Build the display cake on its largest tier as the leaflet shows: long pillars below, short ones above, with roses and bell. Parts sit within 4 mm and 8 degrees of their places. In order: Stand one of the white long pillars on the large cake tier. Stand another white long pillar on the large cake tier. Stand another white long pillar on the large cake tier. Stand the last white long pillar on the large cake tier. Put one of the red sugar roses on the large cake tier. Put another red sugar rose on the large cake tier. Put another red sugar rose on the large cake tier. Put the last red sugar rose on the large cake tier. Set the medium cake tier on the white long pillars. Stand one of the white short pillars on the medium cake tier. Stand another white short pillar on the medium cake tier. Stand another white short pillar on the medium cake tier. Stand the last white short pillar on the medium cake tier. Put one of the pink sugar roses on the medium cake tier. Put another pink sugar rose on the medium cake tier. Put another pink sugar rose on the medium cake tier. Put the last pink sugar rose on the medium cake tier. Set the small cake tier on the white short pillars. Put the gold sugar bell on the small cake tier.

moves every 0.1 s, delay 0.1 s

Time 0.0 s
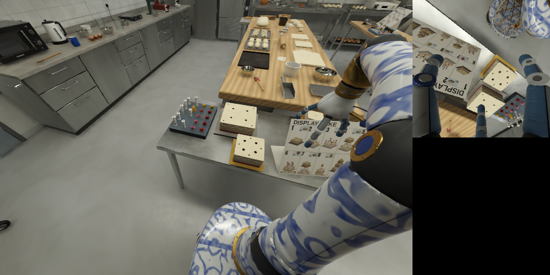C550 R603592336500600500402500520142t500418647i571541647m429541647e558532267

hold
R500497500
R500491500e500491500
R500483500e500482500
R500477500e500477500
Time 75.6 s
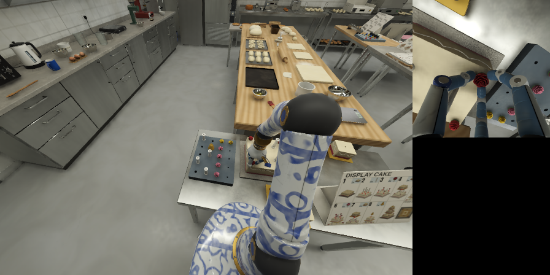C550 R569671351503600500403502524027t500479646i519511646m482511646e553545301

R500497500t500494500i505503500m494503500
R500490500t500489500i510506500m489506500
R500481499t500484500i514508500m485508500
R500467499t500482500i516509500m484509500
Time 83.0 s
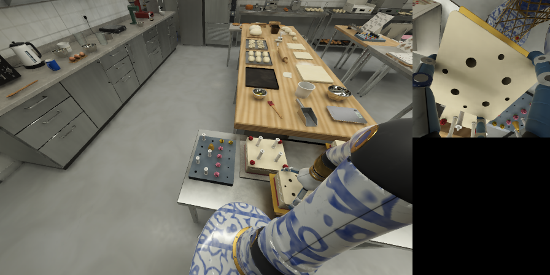C550 R603651307500600500402500518142t500417644i581544639m419545639e558532267

R495462538t500530506i446477510m553477510
R494472545
R493483550
R493494553
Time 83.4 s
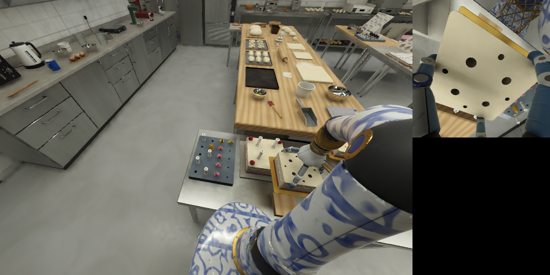C550 R601635323500600500402500518142t500417644i581545639m419545639e556532268

R493499553e506512537
R492501554501499500500
R492501554
R493501554
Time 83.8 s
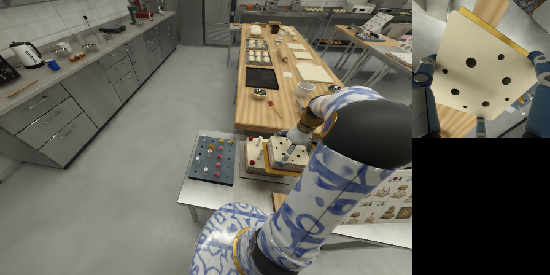C550 R598634348500600499401500517142t500417644i581545639m419545639e560539287

R493501551
R493501544t500529506i445478510m553478510
R495500536
R497500526
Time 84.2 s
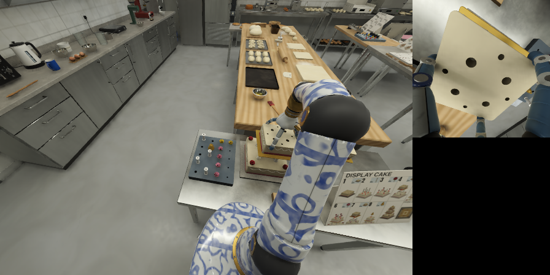C550 R595635367500600499401500517142t500417644i581545639m419545639e561545298

R498500517
R499499508
hold
Rt500528506m554478510
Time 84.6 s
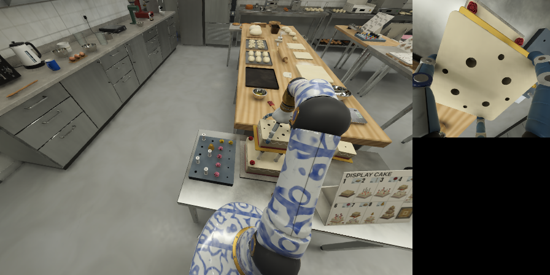C550 R594636375500600500401500517142t500417644i581545639m419545639e562550304

hold
hold
R500499496
R500500492
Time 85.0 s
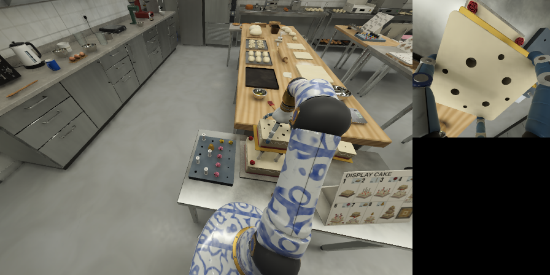C550 R594636375500600500401500517142t500417644i581545639m419545639e562549303

R499502487t500527506i444479510
R499504484
R499505488
R500506493499501500500
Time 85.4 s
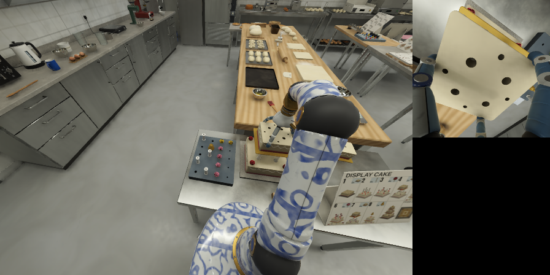C550 R594638369500600500401500517142t500417644i581545639m419545639e562546300

R500506498
R500506499
R500506499
R500505500t500526506m555479510
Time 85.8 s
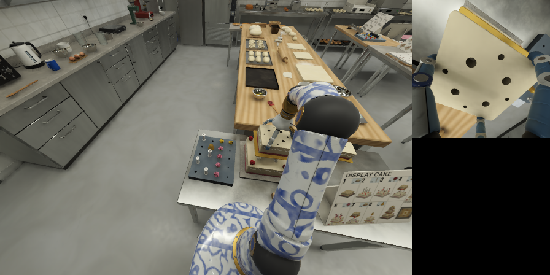C550 R594641369500600500402500518142t500417644i581545639m419545639e562547300

hold
R500502500
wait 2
Rt500513504i473488510m527488510
Rt500501500i500500501m500500501
R500501500t500499500i501500500m499500500
R500500500t500499499i500501499m500501499
Rt500498499i499500499m500500499
R500498500t500498498i500501499m500501499
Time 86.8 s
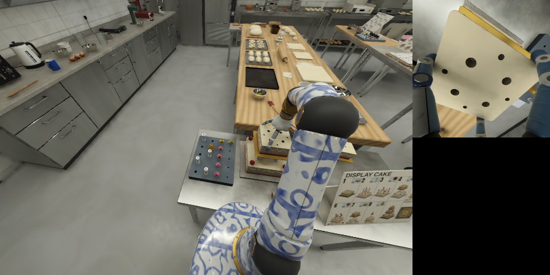C550 R594642369500600500402500518142t500414643i584546637m416547637e562547301

R500491500t500485490i507506495m492506495
R500484500t500480486i513510490m487509491
R500479500i511508491m490507492
R500479499i505504496m496503496
